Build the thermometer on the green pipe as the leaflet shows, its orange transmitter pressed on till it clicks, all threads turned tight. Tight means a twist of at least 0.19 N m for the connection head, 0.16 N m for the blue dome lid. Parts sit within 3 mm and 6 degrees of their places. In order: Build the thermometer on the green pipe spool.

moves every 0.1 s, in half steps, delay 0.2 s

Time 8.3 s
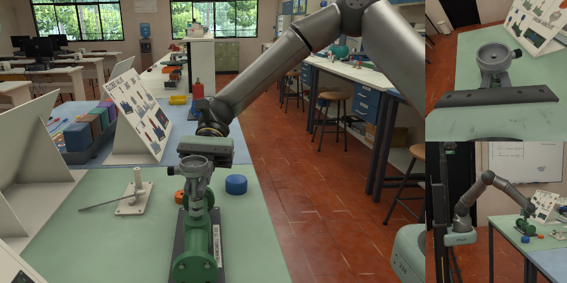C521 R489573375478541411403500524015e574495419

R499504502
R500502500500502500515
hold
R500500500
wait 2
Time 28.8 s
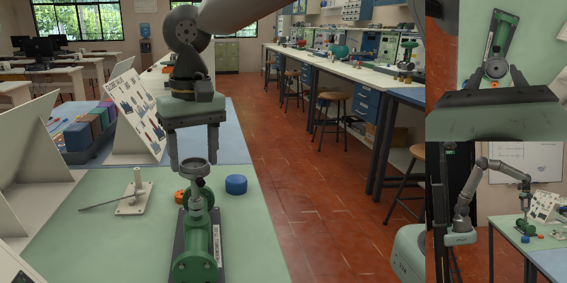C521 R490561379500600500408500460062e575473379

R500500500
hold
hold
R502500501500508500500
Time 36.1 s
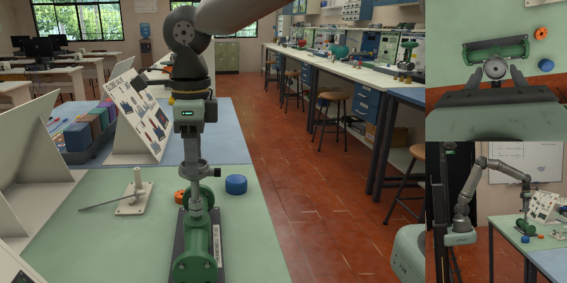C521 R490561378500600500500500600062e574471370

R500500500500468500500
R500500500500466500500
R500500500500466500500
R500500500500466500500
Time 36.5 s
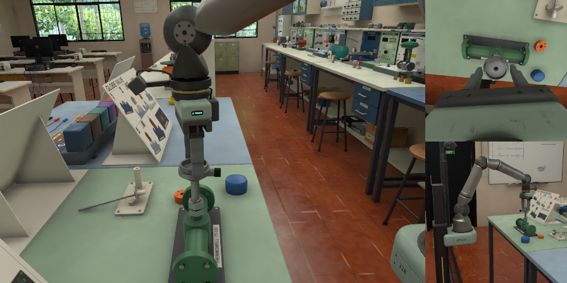C521 R490561378500600500475500597062e575471371

R500500500500466500500
R500502500500468500500
R500500500500468500500
R500500500500466500500
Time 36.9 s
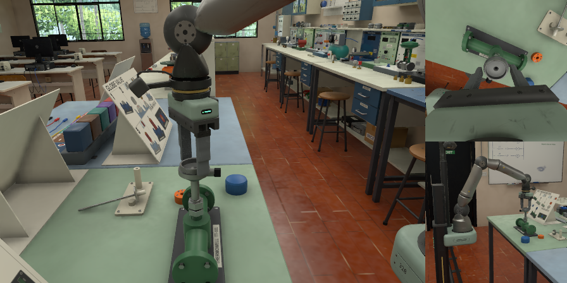C521 R490561378500600500450500587062e575471372

R500500500500466500500
R500500500500452500500
R500500500500424500500
R500500500500404500500
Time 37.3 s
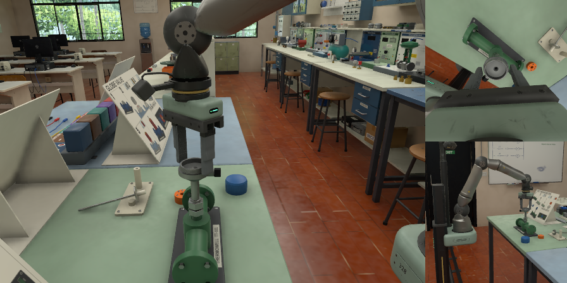C521 R490561378500600500430500571062e575472373

R500500500500398500500
R500500500500398500500e500504524
R500500500500398500500
R502500501500422500500
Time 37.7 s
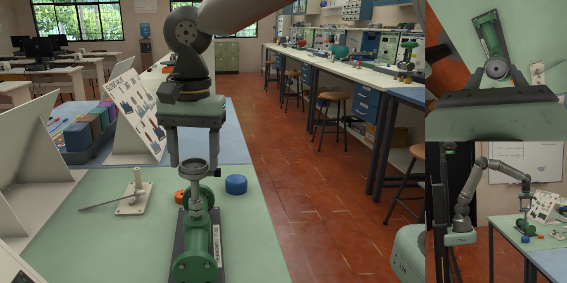C521 R490561378500600500401500513062e575472376

R500500500500464500500
R500500500500492500500
hold
R500500500500500500480
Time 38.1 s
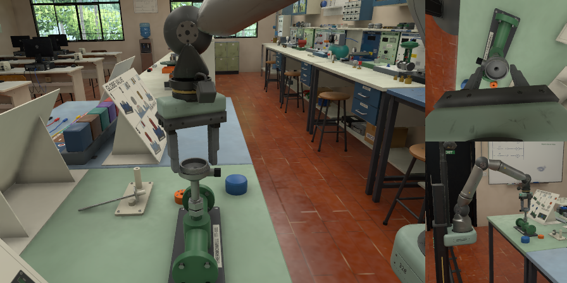C521 R490561378500600500409500459062e575473379

hold
hold
hold
R502500501500524500500
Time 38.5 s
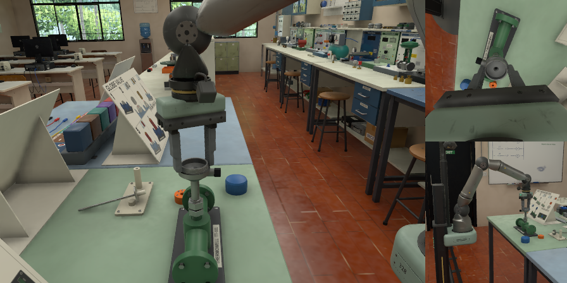C521 R490561378500600500409500459052e575473379

R502500501500566500500
R502500501500594500500
R502500501500602500500
R500500500500602500500
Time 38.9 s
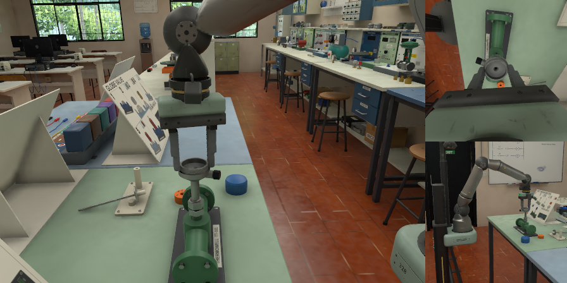C521 R490561378500600500401500490052e575472378

R500500500500602500500
R500500500500586500500
R502500501500560500500
R502500501500540500500
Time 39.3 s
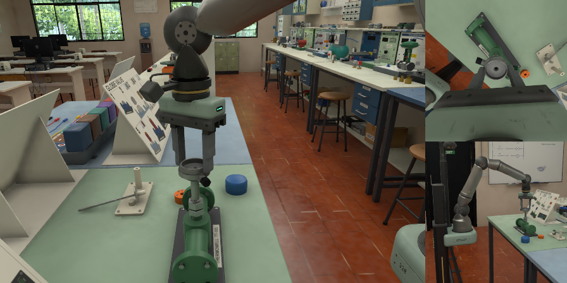C521 R490561378500600500425500566052e575472374

R500500500500534500500
R500500500500534500500
R500500500500534500500
R500500500500534500500
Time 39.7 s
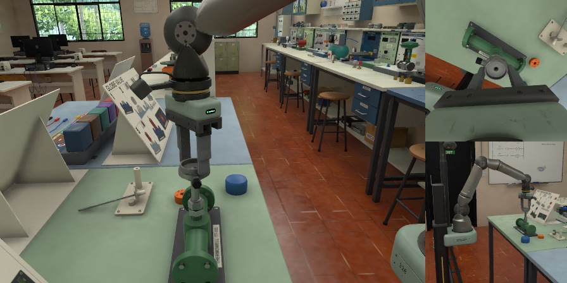C521 R490561378500600500445500583052e575471373

R502500501500532500500
R502500501500532500500
R500500500500534500500
R500500500500534500500
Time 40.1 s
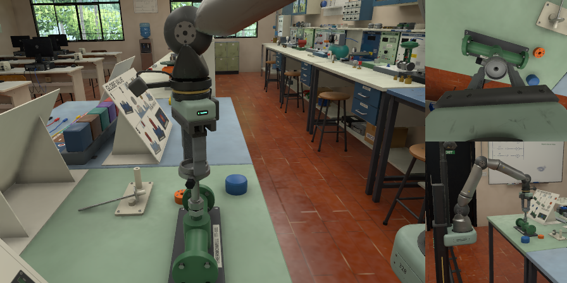C521 R490561378499600500467500594052e575471371

R500500500500534500500
R502500501500550500500
R502500501500576500500
R502500501498594499500
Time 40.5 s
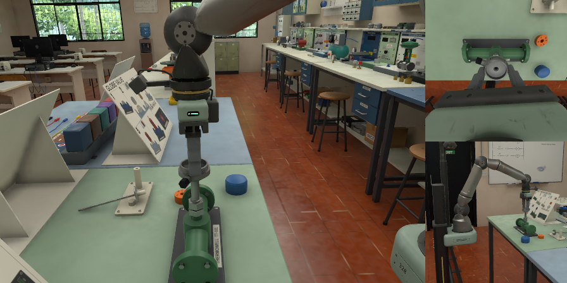C521 R490561378499600500501500600052e575471370

R499500502498602499500
R499500502500602500500
R500500503500602500500
R500500503500602500500
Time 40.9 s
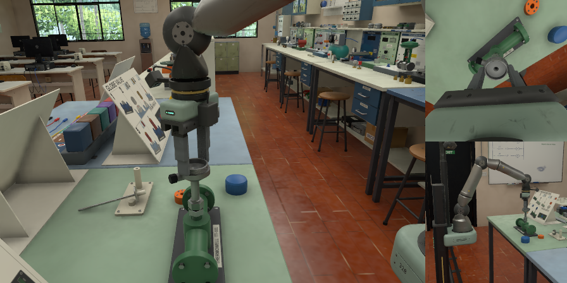C521 R490561378500600500561500579052e574471368

R500500503500602500500
R500500503502602501500
R500500503502602501500e500500494
R500500503500602500500
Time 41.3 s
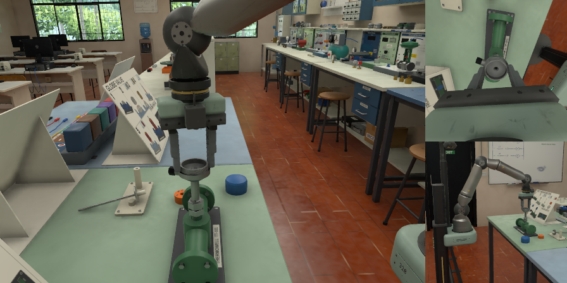C521 R490561378500600500599500514052e573471365

R500500503500602500500
R502500501500602500500
R502500501500602500500
R502500501501602498500
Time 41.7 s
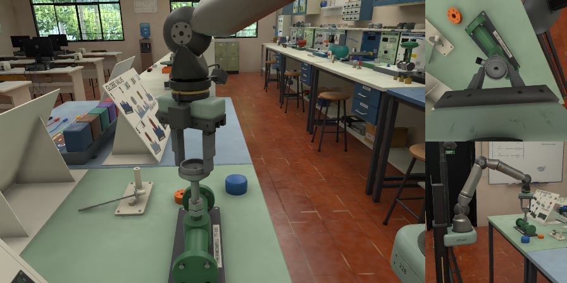C521 R490561378500600500574500433052e573471362

R502500501501602498500
R502500501500578500500
R502500501500538500500
hold
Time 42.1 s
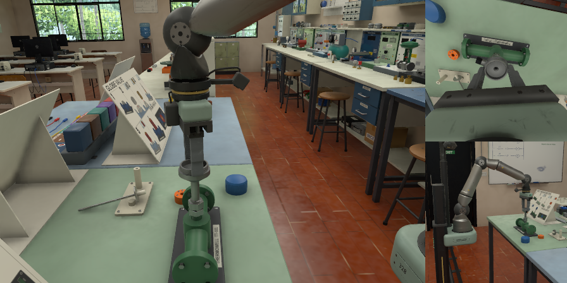C521 R490561378500600500518500402052e573471360

hold
R502500501500500500510
hold
hold
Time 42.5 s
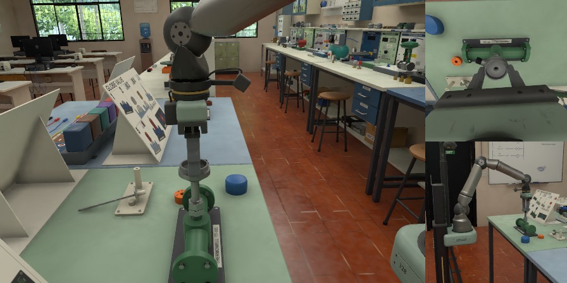C521 R490561378500600500508500400052e573471359

hold
R500500500500492500500
R500500500500456500500
R500500500500418500500
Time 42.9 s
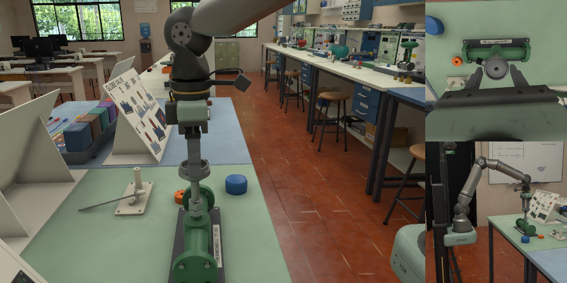C521 R490561379500600500509500400062e573471359

R498500499500400500500
R500500500500396500500
R500500500500398500500
R500500500500398500500
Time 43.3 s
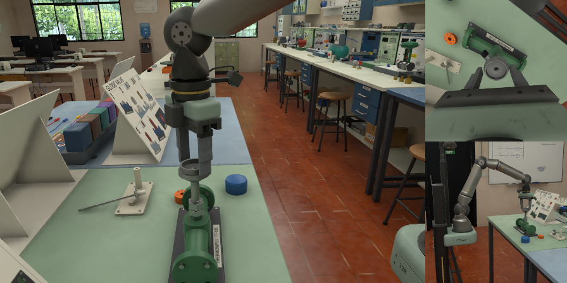C521 R490561378500600500564500423062e573471361

R500500500500398500500
R500500500500398500500
R500500500500398500500
R500500500500398500500
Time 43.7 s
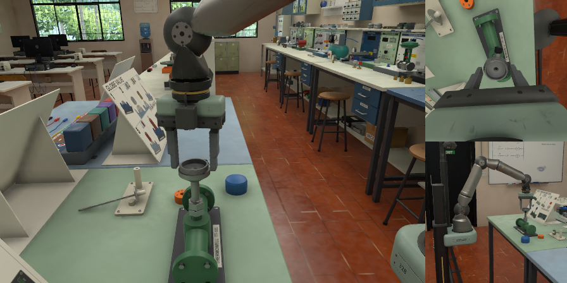C521 R490561378500600500600500491062e573471364

R500500500500398500500
R500500500500398500500
R500500500500398500500e501500520
R500500500500398500500
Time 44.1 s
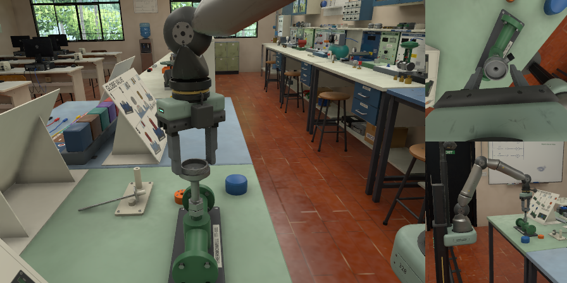C521 R490561378500600500577500563062e574471366

R502500501500398500500
R500500500500398500500
R500500500500398500500
R500500500500398500500
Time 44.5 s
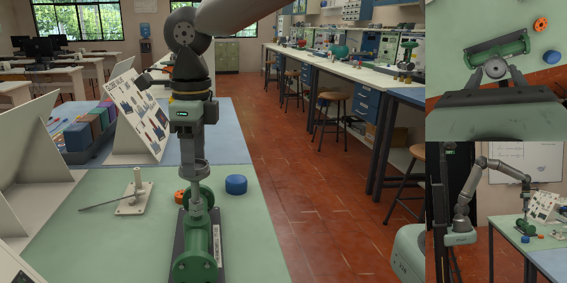C521 R490561378500600500511500599062e574471370

R500500500500398500500
R500500500500398500500
R500500500500398500500
R500500500500398500500
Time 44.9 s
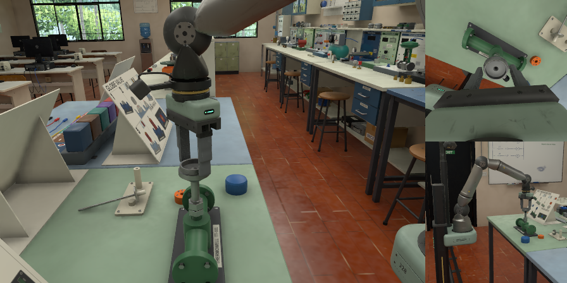C521 R490561379500600500438500578062e574472373

R500500500502396501500
R500500500500404500500
R500500500500442500500
R500500500500480500500
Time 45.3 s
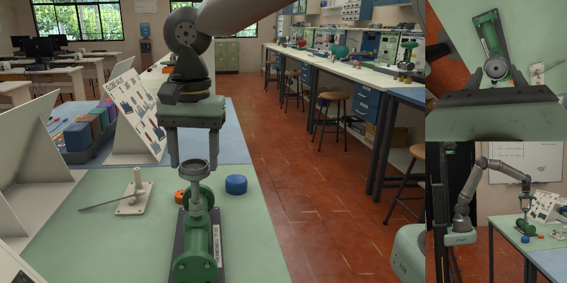C521 R490561379500600500401500512062e575472376

hold
R500500500500500500481
hold
hold
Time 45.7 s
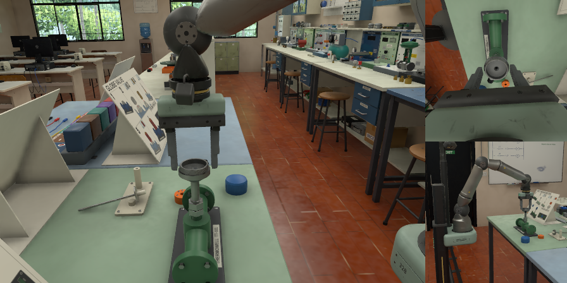C521 R490561379500600500400500494061e575472377

hold
R501500498500508500500
R501500498500546500500
R500500500500586500500
R500500500500602500500
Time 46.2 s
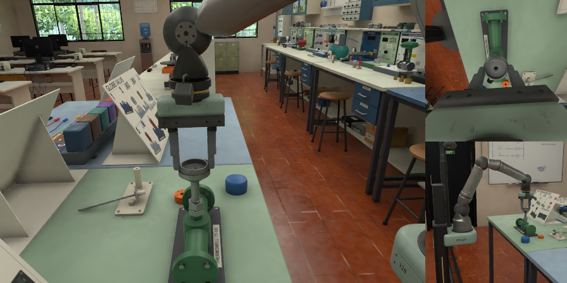C521 R490561379500600500400500497052e575472377

R500500500500604500500
R500500500500606500500e499500492
R500500500500606500500
R500500500500606500500
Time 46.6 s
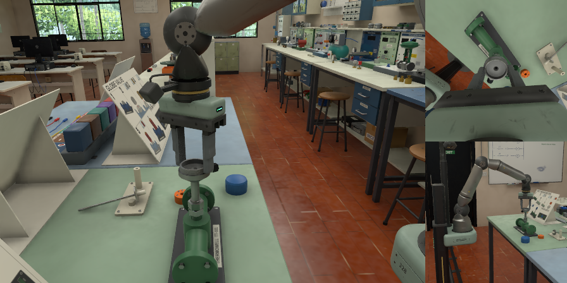C521 R490561379500600500422500563052e575472373

R499500502500606500500
R499500502500606500500
R499500502500606500500
R499500502500606500500
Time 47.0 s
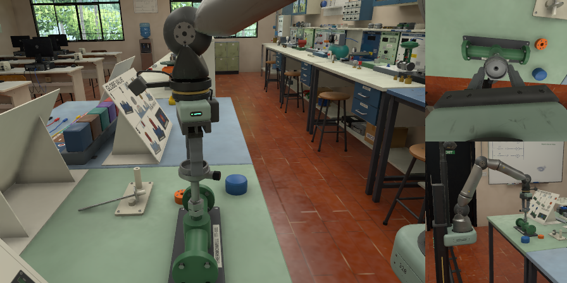C521 R490561378500600500492500600052e574471371

R499500502500606500500
R499500502500606500500
R500500503502606501500
R500500503502606501500
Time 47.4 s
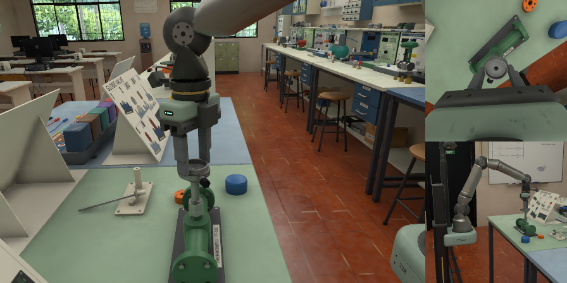C521 R490561378500600500566500575052e574471368

R500500503500606500500
R500500503500606500500
R500500503500606500500
R500500503500606500500
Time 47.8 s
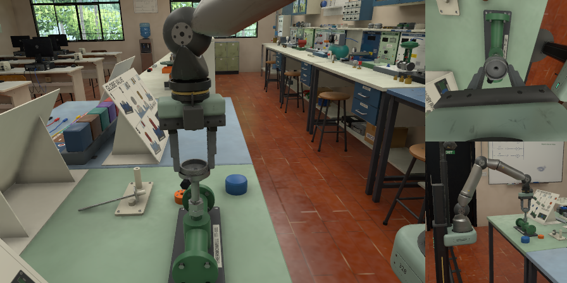C521 R490561378500600500600500504052e573471364

R502500504501602498500
R502500504501584498500
R503500503500564500500
R503500503500558500500
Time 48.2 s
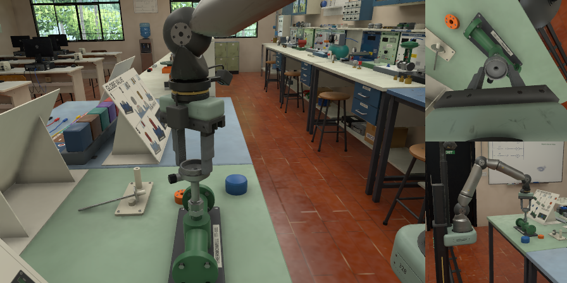C521 R489561378500600500568500426052e573471361

R503500503501556498500
R502500501501556498500e497500500
R499500502500552500500
R500500503498532499500
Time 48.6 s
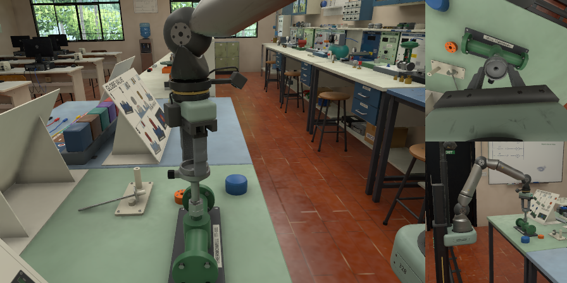C521 R490561378500600500536500407052e573471360

R500500500500514500500
hold
hold
R499500502500504500515
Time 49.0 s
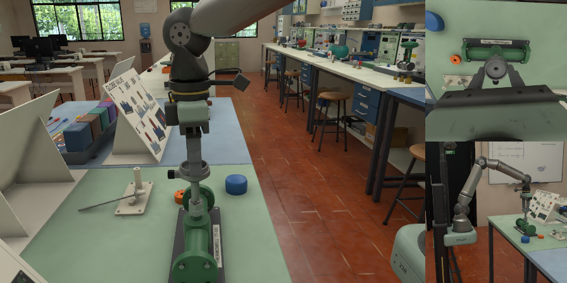C521 R490561378500600500513500401052e572471360

hold
R500502500500502500500
hold
hold
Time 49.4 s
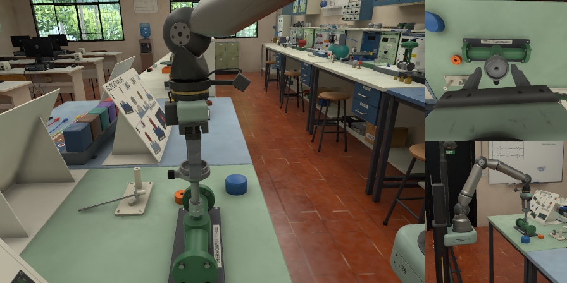C521 R489561379500600500512500401067e572471360

hold
R500474500500498500500
R498452506502490501500
R489460522505458510500
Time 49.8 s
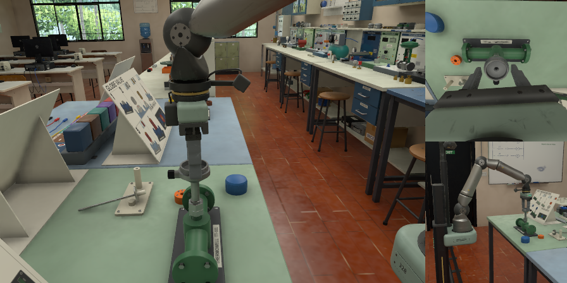C521 R490561378500600500512500401067e572471360

R479478540510426516500
R474488549514410517500
R472492550517406517500
R471496552524406515500
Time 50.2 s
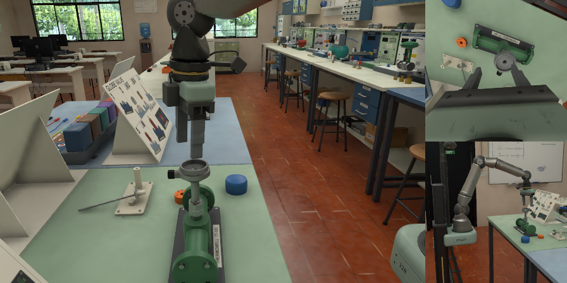C521 R486553385491600503548507413067e576470361

R471498552528406514500
R472502550529408512500
R472508550529408509500
R474514549530406508500
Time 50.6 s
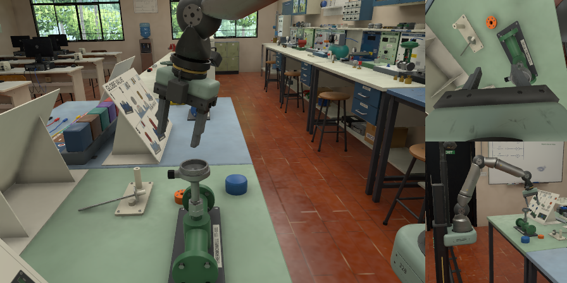C521 R480553396476597509591526469067e577469365

R472522547529406506494
R475532547527406505500
R474538549527404502496
R475544547528404501500
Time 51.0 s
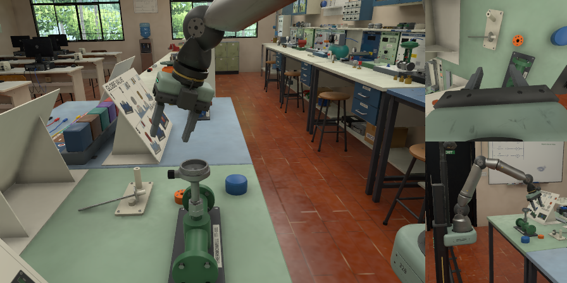C521 R474557406464593508586530541061e576471371

R475550547527406502496e477534575
R475552547527406505500e481540584
R475554547529408506494
R469566536525422508500
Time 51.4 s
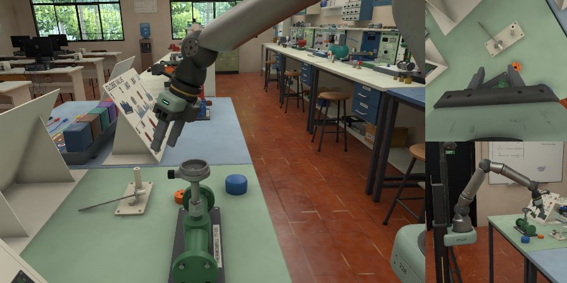C521 R469567417460591499535517592052e571476385

R465574525518440507500
R471562515510466504500
R482540503506488502500
R490522496
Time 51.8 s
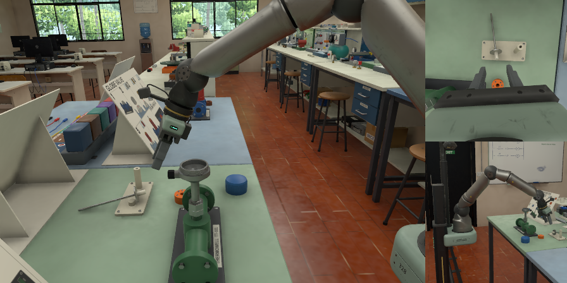C521 R462581424458590491483502599046e565488402

R496512499500500500497
hold
R498502499
hold
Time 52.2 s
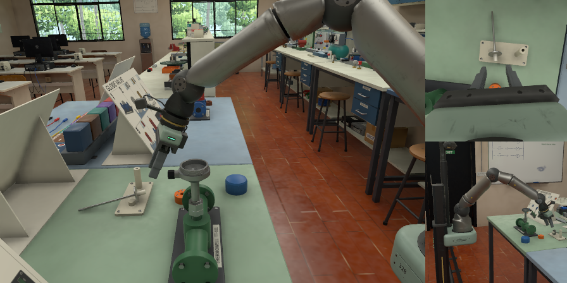C521 R460586424457590491480500598043e561492404

R500500500
hold
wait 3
R493516499500500500495
R487532497500500500487
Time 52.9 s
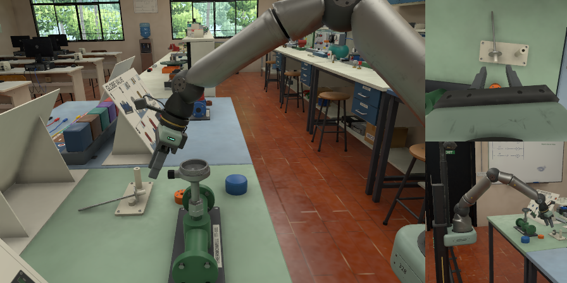C521 R460586424457590491480500598043e561492404

R480544496
R478544494
R480542496
R483534496
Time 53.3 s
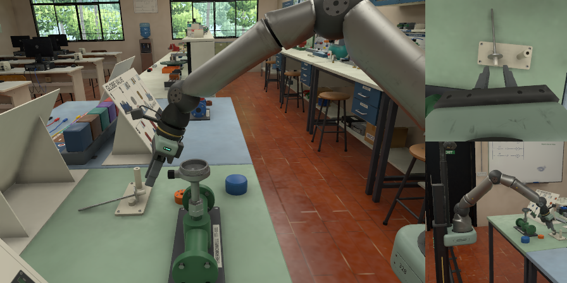C521 R456593423458590491480500598030e558495405

R486528498
R489524498500500500497
R494514498
R498504499
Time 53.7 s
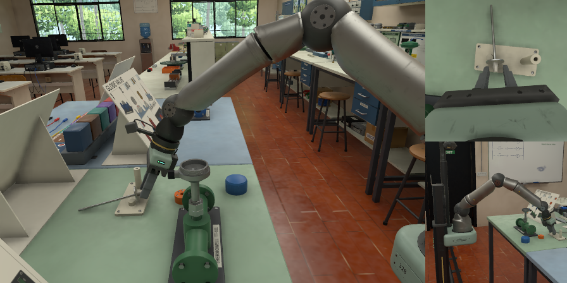C521 R453600422458590491480500598030e553501406

hold
R500500500500500500473
hold
hold
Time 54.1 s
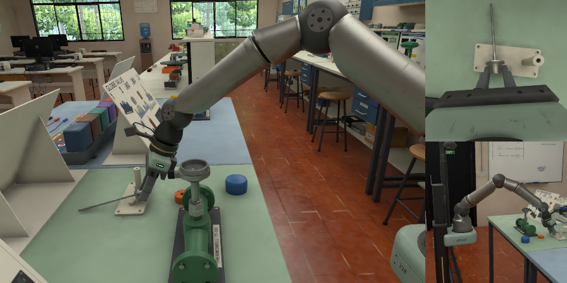C521 R452602422458590491480500598011e552502407

hold
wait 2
R500474500
R501446498501498498500
R508420491502488494500
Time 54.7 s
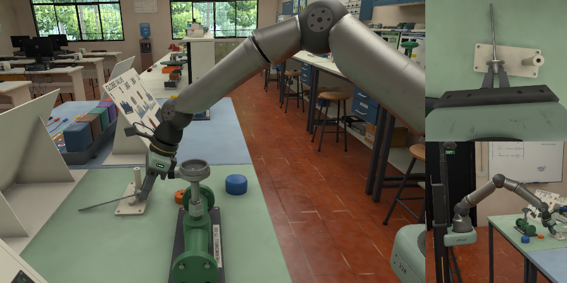C521 R452601422458590491480500598011e552502407

R516406482503476487500
R527398475507464480500
R532398469510456477500
R532400467511454475500
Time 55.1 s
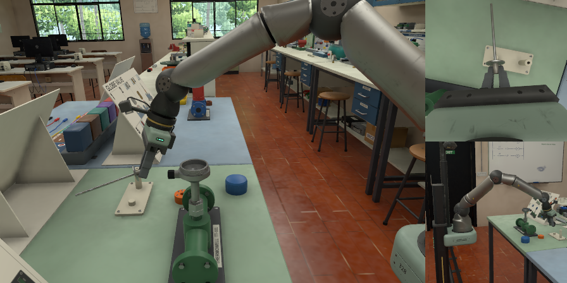C521 R455583420465593489468500595011e556495403

R532398469514452475500
R533398471518452476500
R532398472520452477500
R532396472521450481500
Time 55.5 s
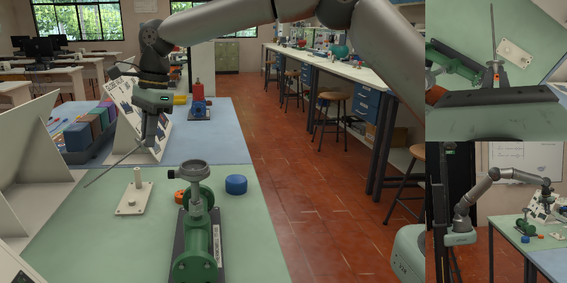C521 R463558412489599491434499575011e557490395

R532398472524450484500
R532400472529448488500
R530408471532446488500
R530418471533444489500
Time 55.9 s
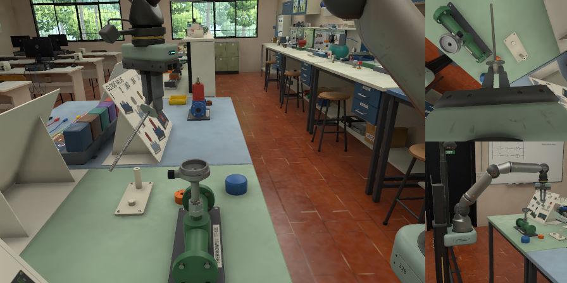C521 R469538407500600505413498549011e557486389

R529428470533444492500
R527442468534444495500
R526456470534444498500
R525470468534444500500
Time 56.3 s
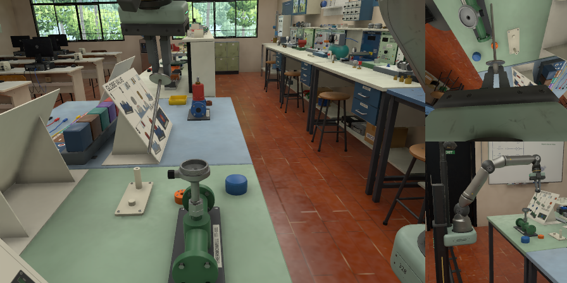C521 R476521400499595530400497508011e564478379

R523480470533444502500
R520488467530446508500
R519492466528446511500
R520492465527448515500
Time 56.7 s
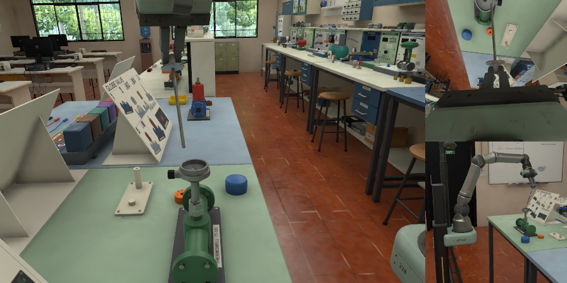C521 R481515393481585550406500465011e580469370

R517492465524450518500
R517492465520452520500
R516494466517454517500
R514506472513462516500
